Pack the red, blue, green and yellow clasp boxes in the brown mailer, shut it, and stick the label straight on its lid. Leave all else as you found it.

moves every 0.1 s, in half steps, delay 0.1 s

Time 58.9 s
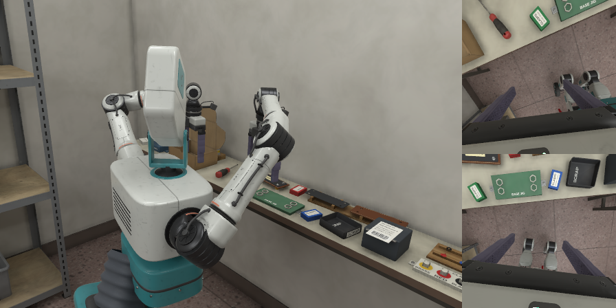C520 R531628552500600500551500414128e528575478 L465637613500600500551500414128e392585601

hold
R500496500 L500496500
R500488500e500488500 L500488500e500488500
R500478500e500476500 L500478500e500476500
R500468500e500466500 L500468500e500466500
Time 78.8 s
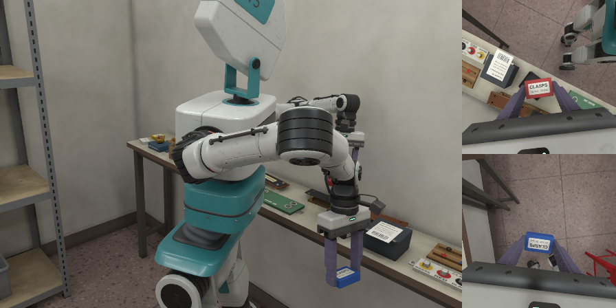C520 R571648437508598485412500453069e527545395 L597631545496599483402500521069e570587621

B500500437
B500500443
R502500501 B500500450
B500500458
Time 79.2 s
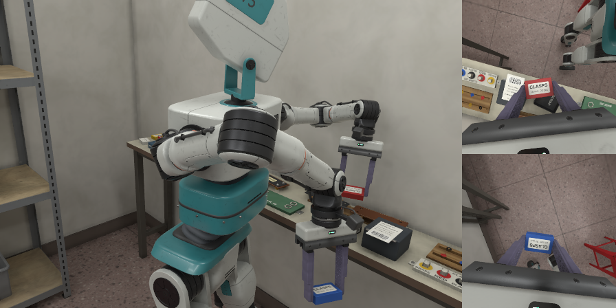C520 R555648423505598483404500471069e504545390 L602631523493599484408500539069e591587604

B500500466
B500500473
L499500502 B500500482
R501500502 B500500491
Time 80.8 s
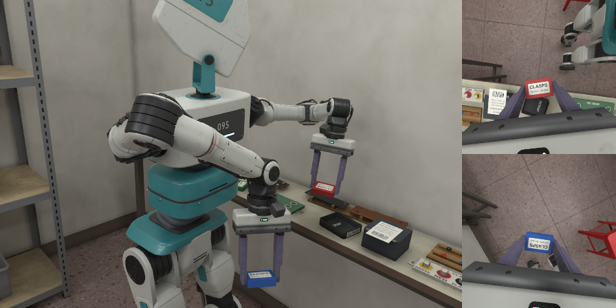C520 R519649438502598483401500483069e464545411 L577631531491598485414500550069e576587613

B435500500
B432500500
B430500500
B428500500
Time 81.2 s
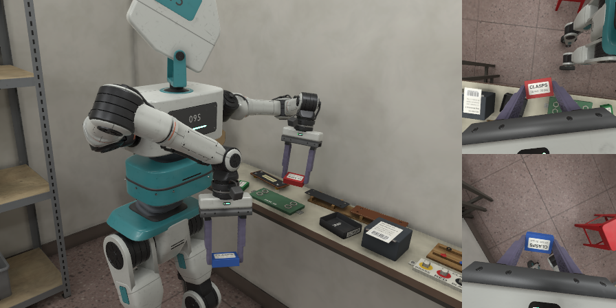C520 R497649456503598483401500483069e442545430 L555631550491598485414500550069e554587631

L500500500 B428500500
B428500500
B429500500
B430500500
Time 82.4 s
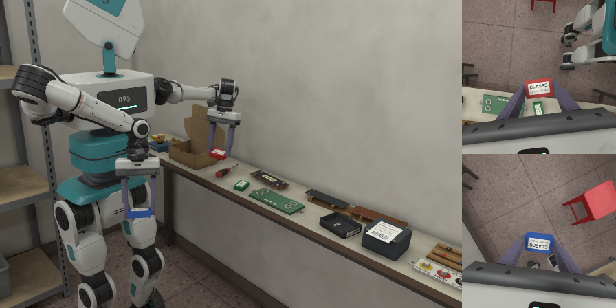C520 R431648512503598483401500483069e376545485 L490631606492598485414500550069e488587687

B467500500
B473500500
B480500500
B487500500
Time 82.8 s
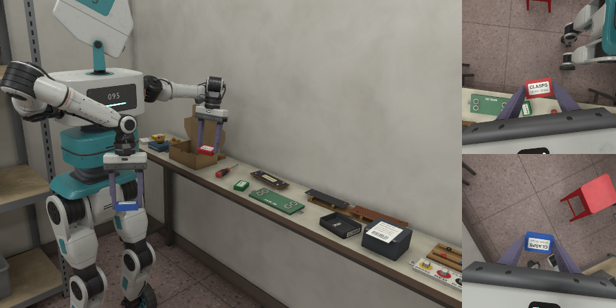C520 R420648522503598483401500483069e365545495 L478631615492598485414500550069e477587697

B493500500
B498500502
B500500507
B501500514
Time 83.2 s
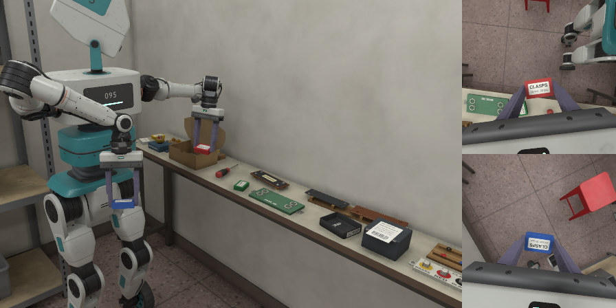C520 R417648524503598483401500483069e362545497 L475631618491598485414500550069e474587699

B500500522
L499500502 B500500529
B499500535
R502498501 B500500542
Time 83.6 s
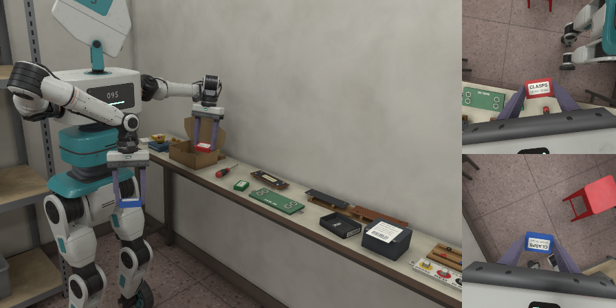C520 R423648527504598483403500477069e370545497 L475631625492599485411500545069e469587706

B500500548
B500500553
L499500502 B500500559
B500500564
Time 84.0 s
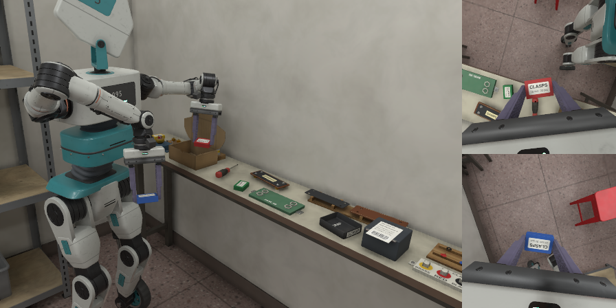C520 R435648537506598484407500463069e387545500 L473631640495598483405500532069e455587720

B500500568
B500500572
R499500502 L499498502 B500500575
B500500578
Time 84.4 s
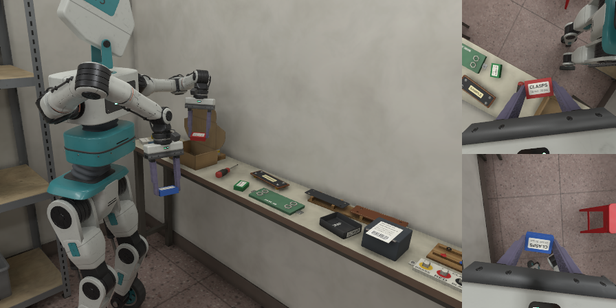C520 R450648553509598485416499445069e410545507 L466631663498598483401500511069e431587737

B500500581
L500500500 B500500582
B500500583
B500500583
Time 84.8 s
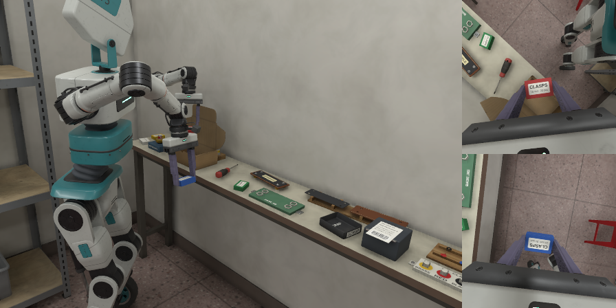C520 R463648577512598488432499426069e435545522 L451631686503598483401500487069e400586750

B500500583
B500500582
B500500581
B500500579
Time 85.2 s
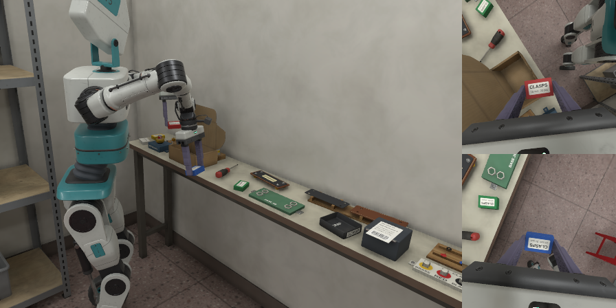C520 R469648603515598491453499412069e457545543 L431631706507598484407500462069e365586755

B500500576
B500500573
B500500569
B500500564
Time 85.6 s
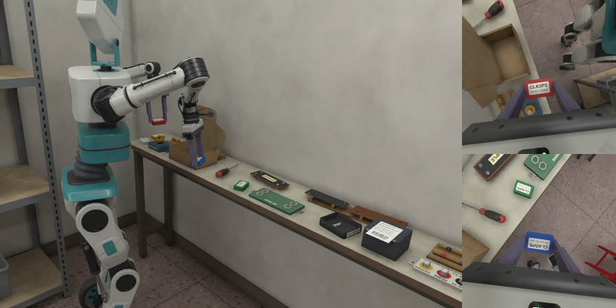C520 R470648628517598495475499403069e471545567 L408631720510598486419500442069e332586751

B500500559
B500500554
B500500549
B500500543
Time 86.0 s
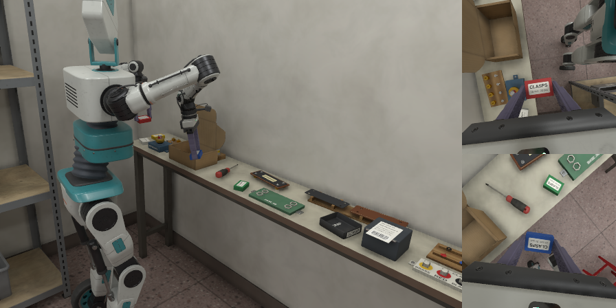C520 R466648647517598498493499400069e478545588 L388631726513598488431500428069e308586744

L502500499 B500500536
R501500498 B500500530
B500500523
B500500516
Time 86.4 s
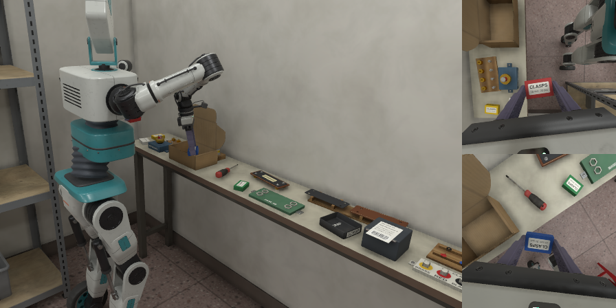C520 R461648659517598500505500400069e481545601 L376631728514598490439500420069e294587737

R502498499 L502498501 B500500508
hold
hold
hold
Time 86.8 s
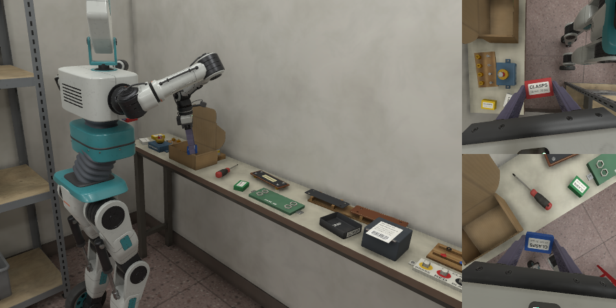C520 R460648662517598501508500400069e482545604 L372631729514598490442500419069e291587735

R498500499
hold
hold
R499500516499492502500
R497502537496482505500
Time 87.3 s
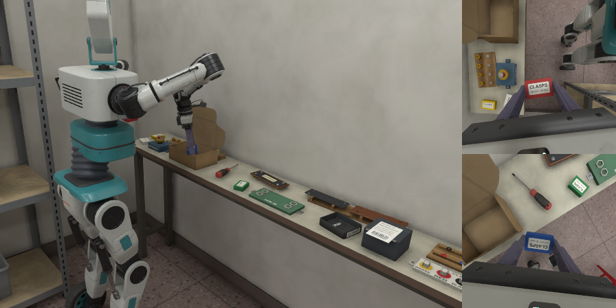C520 R460648662517599501508500400069e482545604 L372631729514598490442500419069e291587735

R493504563493470508500
R493508584492458512500
R493510592494452513500
R493510592496450513500
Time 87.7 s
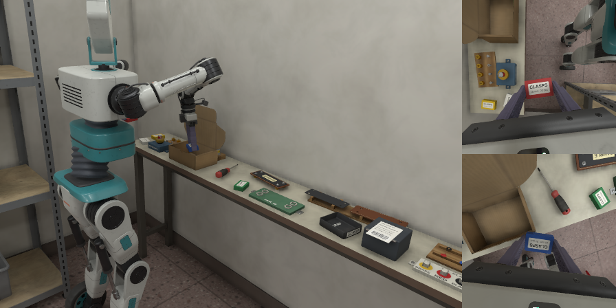C520 R459650677510600499534496406069e480550613 L372631729514599490442500419069e291587735

R494512590498450514500
R495514586498454514500
R496514568499464510500
R497510545500476506500
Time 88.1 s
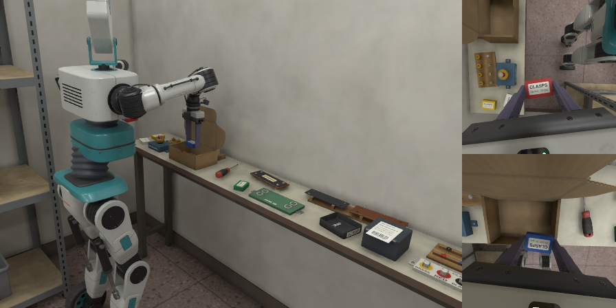C520 R457653696499600497564498423069e476561627 L372631729514599490442500419069e291587735

R499504523501488502500
hold
hold
hold
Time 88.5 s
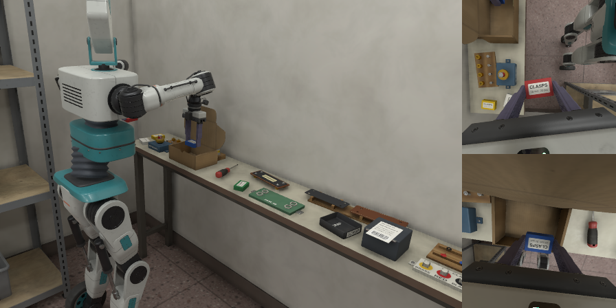C520 R457654700497600497570500429069e473565631 L372631729514598490442500419069e291587735

hold
R500516500
R500538500
R500560500
R500574500e495536511
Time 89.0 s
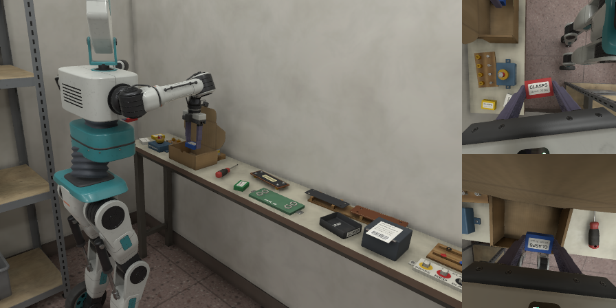C520 R457658700497600497570500429069e473567632 L372631729514598490442500419069e291587735

R500576500e492536512
R500570500
R500552500
R500532500502500501514
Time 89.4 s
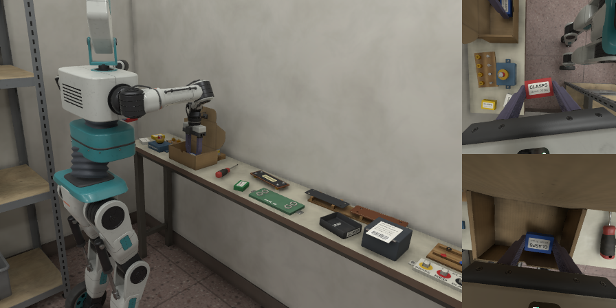C520 R457674700497600497570500429069e472575634 L372631729514599490442500419069e291587735

R500514500
hold
hold
R500496500 L502500501
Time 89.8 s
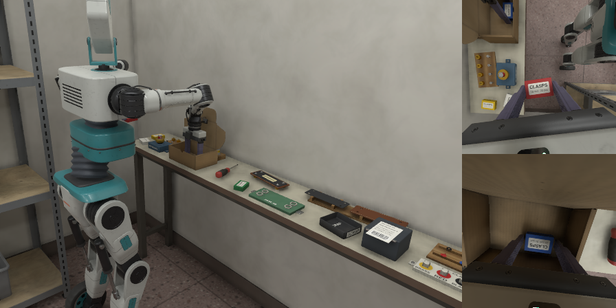C520 R457678700497600498570501429083e471578635 L372631729514598490442500419069e291587735

R500480500 L513502498498494499500
R500458500 L526506495498486499500
R500428500 L544510494496478499500
R501406496500502500500 L557514492496472499500
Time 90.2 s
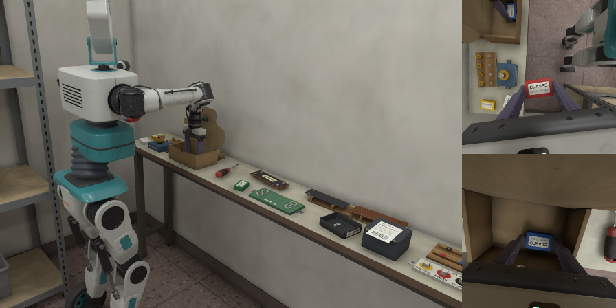C520 R457673700497600498570501429083e472575634 L375632728515598490446499416069e294589736

R512406487503518509500 L567518491497466497500
R525416474508536521504 L576518490497462497500
R548432452508546521500e553466407 L583518490497458497500
R567448432504550516510e548468397 L585520490499458498500
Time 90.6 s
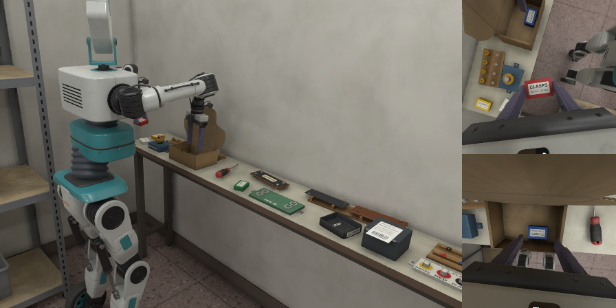C520 R460654697490599502560508420083e478565624 L389635726519598491468497405069e308597740

R576466421498552512500 L583522490501458498500
R582484416496550507506 L581520489501456498500
R585498413493548502500 L580520491501456496500
R584508410492546500505e516496421 L582520491501458496500
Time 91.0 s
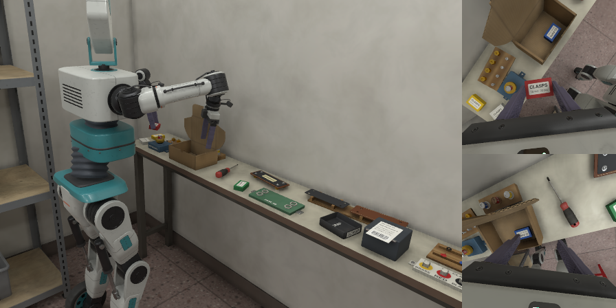C520 R476646681484598509524513404099e488561602 L408640724521598497501497400069e326604741

R582516410490542497500e510496426 L582520491502460494500
R580522409491540495500e506500431 L580522491504460495500
R580528409490540491500 L580522491504460495500
R578532409490538491500 L581520493504460493500
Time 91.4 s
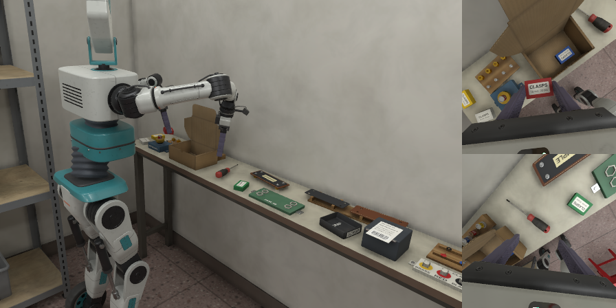C520 R494649661488599508491507401104e490560585 L426645722524597505531498405069e343608738

R576534408491534489500e500526437 L579520495507462492500
R575536410490532486500 L577520494507464492500
R564542421488528486500 L571518494507468492500
R547548441490524486500e500526479 L559516497506474494500
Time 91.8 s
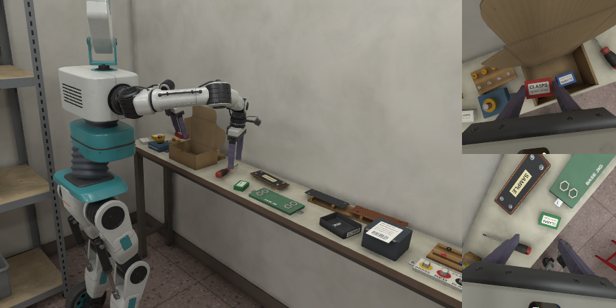C520 R511656641498600503465502406104e490565571 L443650721525595516557499418069e359611731

R526550468493514489500e502530492 L546514499506480494500
R509546490 L534508500506486495500
R500526500 L515504498
L504500499
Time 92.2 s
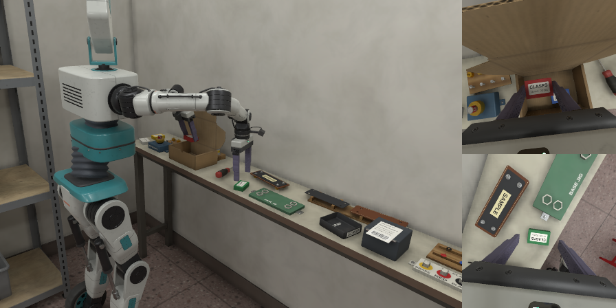C520 R518666633505600498455500411104e490570569 L454652720525594525570500428069e368611726

hold
hold
R500510500 L500518500
R500520500 L501538502
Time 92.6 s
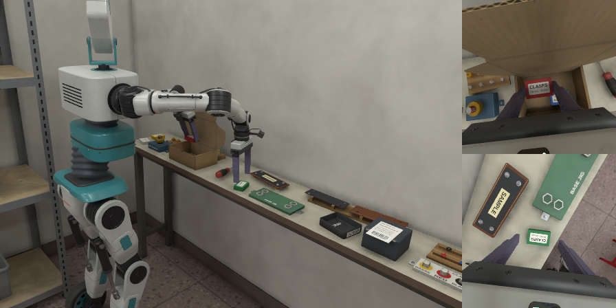C520 R517668633505600498455500411104e491570569 L454653720525593525570500429069e369611725

R500528500 L503560505
R502530501 L505574506
R500530500 L505576504
R499528502 L504568501
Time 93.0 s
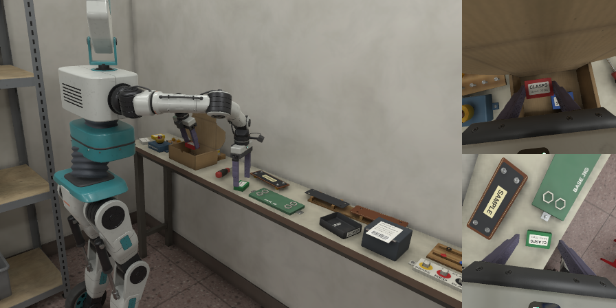C520 R517673633505600497455500411104e491573571 L455665721525593525570500429069e367616724

R499524502 L502552501
R500520500500500500461 L500532500501500498514e494508498
L500516500
hold
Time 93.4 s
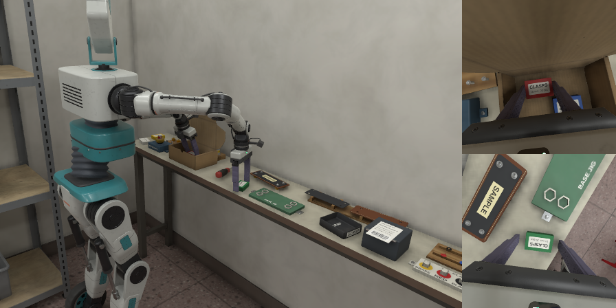C520 R517678633505600497455500411104e491575573 L456677721526593525570500429069e365620721

hold
R500500500
hold
R500496500 L500496500
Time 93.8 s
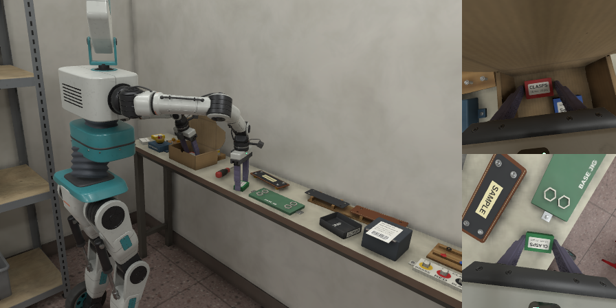C520 R517679633505600497455500411069e491575573 L456677721526593525570500429083e365620722

R500480500 L500478500
R499460504500496500500 L500452500
R489448515501482502500 L498422501
R476446532501468504500 L494402505
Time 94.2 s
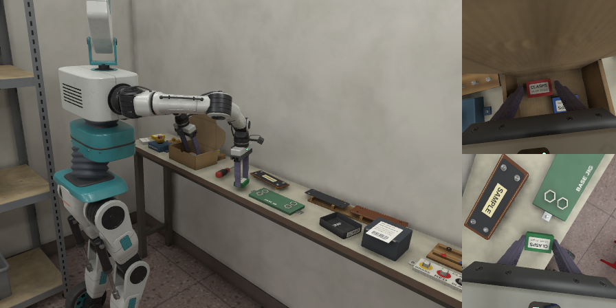C520 R517673633505600498458500409069e491574571 L456670721526593525570500429083e366618723

R453450559498460506500e502476534 L475408526497504503500
R435454583499456504500e503472559 L451428552494508505500
R426456592499456502500 L430444571493506504500
R422458591499458502500 L419450580492504506500e429470547
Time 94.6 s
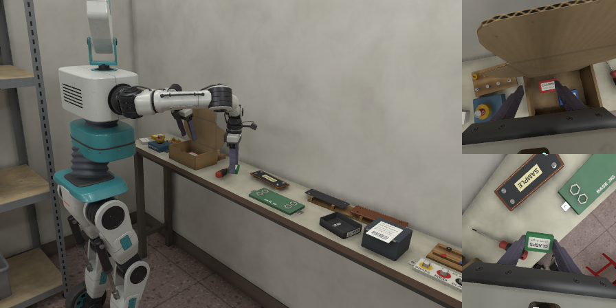C520 R506662648502600499487499401069e491568578 L448651729525594522568499426083e363611729

R420462591499460502500 L418460586491504508500e428466543
R418466590500462500500 L418476592491504510497
R418468590500460500500 L420496597490504512500
R417472588498458499500 L424512598491502510500
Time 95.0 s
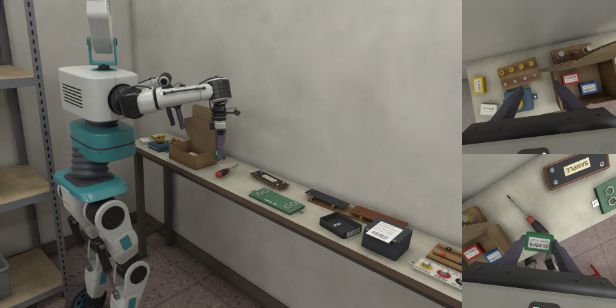C520 R488654667503600498518498402069e490564595 L430644748520597515565498424083e347605738

R413480586499454498500 L428524599491500508500
R411488588502452499500e465494588 L429532602493500508500
R413500586504450499500e462504585 L431534604496502507500
R420512584504452499500e460514576 L433534605498502506500
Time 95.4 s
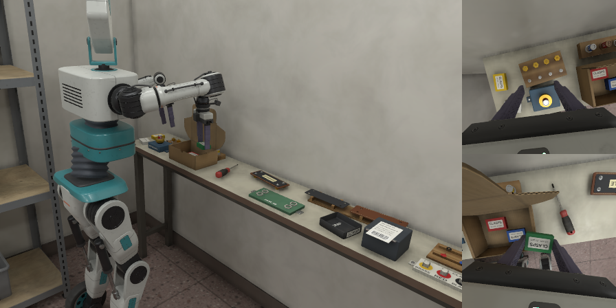C520 R469651687504600499551497414069e484563614 L414650770514599508565497424080e337603741

R438516567506464500500e465514560 L433532605
R459514544506478500500 L436530602501502502500
R483506520504490501500 L443534591506504502500
R496502507 L455542574
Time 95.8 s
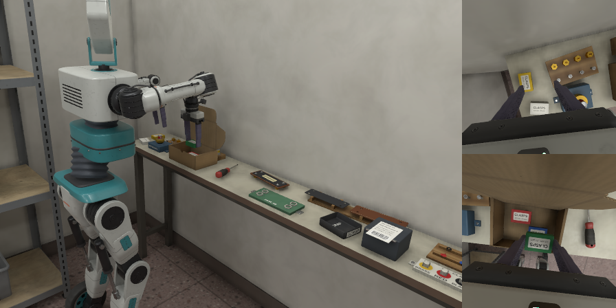C520 R457654699504600503570499429069e476566628 L400657793512599507563497423080e333600742

L473550542
L493548515504500499500
L502530501
L501510498502500501500
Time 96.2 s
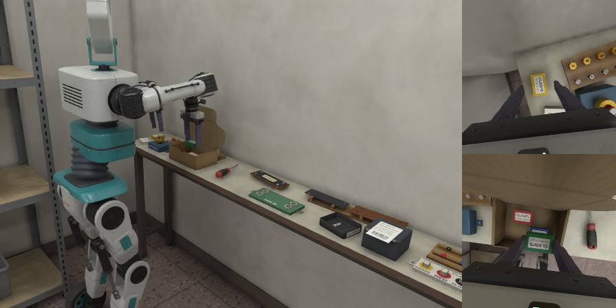C520 R457654700504600504570500429069e476566628 L395667800513599509563499422080e333602741

hold
hold
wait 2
R500522500 L500512500
R501546502 L499528502
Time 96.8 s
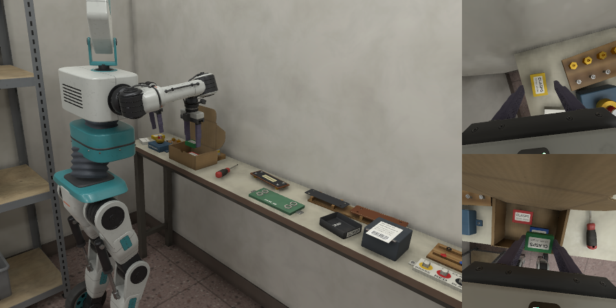C520 R457654700504600504570500429069e476566628 L395667800512599510563500422080e333603741

R503570503 L499540502
R503578505 L500540500
R501564502 L501536498
R502540501502500499514 L500528500500500500461
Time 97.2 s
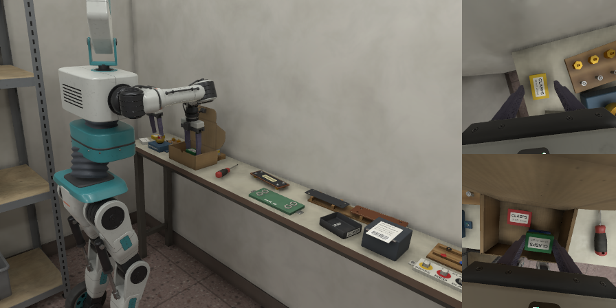C520 R458668700503600503570500429069e475574630 L395675800512599509563500422080e334605740

R500518500 L500516500
R501506498500500500500
R500500500
hold
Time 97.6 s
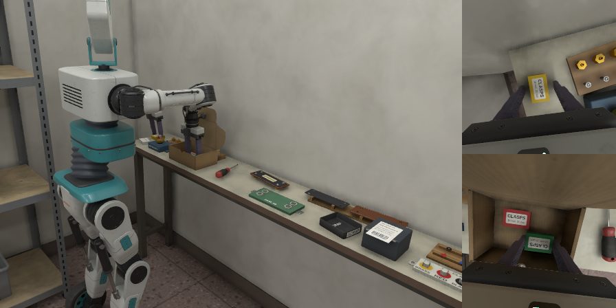C520 R458673700504600504570500429077e475577631 L395678800512599509563500422065e335607740

hold
R500496500 L500496500
R500480500 L500480500500500500495
R500462500 L500460500
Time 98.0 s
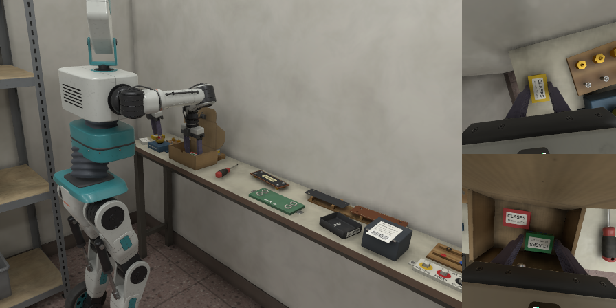C520 R458673700504600504570500429083e475577631 L395678800512599509562500422045e335607740

R501438498504504501500 L502444494498500501500e495474509
R500420492510510503500 L506434487493498502500e503466511
R505412468516526503500 L516436467491498502500
R511414445519542499500 L526442447491498503500
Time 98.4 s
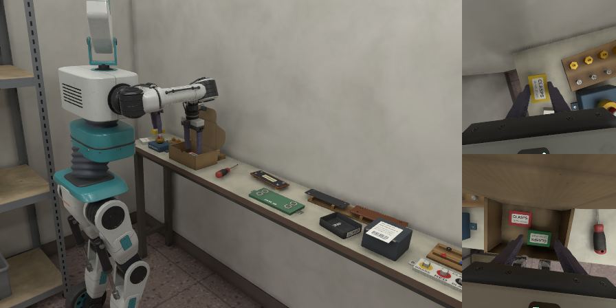C520 R458660700503600507567503426083e477569626 L396667799511599507563499422045e334602741

R521416431514552496500 L537442428493498504500
R531422426506556494500 L544444411493498504500
R542430423496556493500e505442441 L549454402493498504500
R548438425488552492500 L552460397494498505500
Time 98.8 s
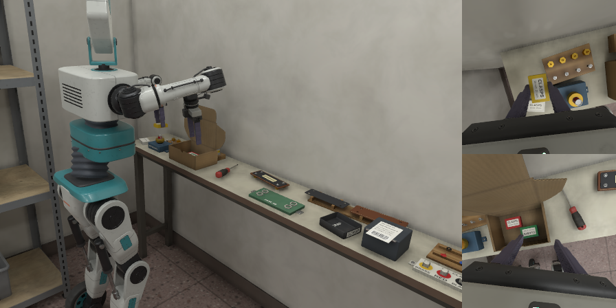C520 R462642686511598516537511408083e484556609 L403655784509600502564496423045e335600742

R541454441485540495500 L555468395495498503500
R527472458485524500500 L555476395498498501500
R515486479490510499500 L557486396498496501500e537498495
L559492397499496502500e543486496
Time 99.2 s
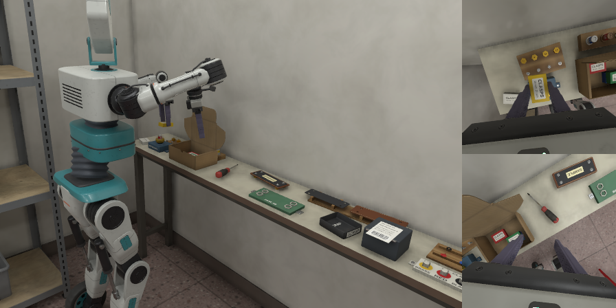C520 R470631673517599503509502400083e484549602 L414648762507600500566496425045e341602741

L564498400502498501500e547480496
L569508402504498499500e558494486
L574514408505496497500e568508475
L579520413506496495500e573514468
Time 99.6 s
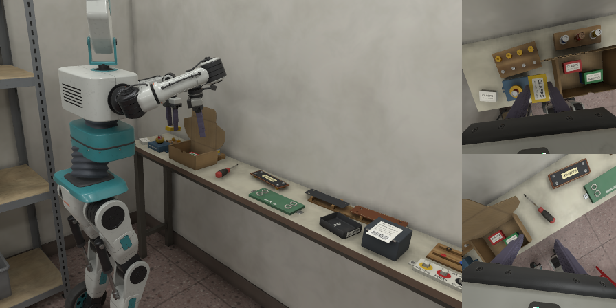C520 R471631672518598501508500400083e484548602 L428647740505600503568498426045e352599739

L583522421508496494500
L584520431509498492500
L566514449506498494500
L543510467504498495500
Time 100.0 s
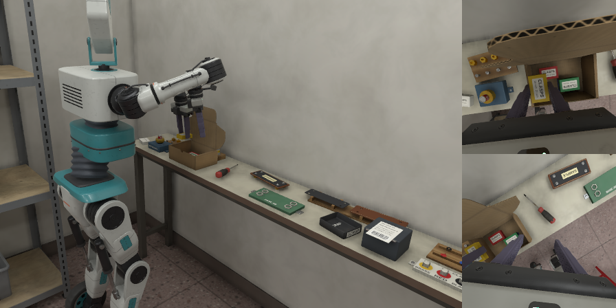C520 R471631672518598501508500400083e484548602 L446652722509599509570500428045e368602731

L522504484503500497500
L506502495
L500500500501500498500
hold
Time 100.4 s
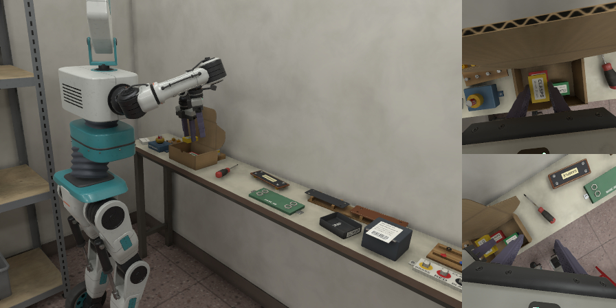C520 R471631672518598501508500400083e484548602 L452653717511599511570500429045e373602727

hold
L503522505
L508548509
L511570512
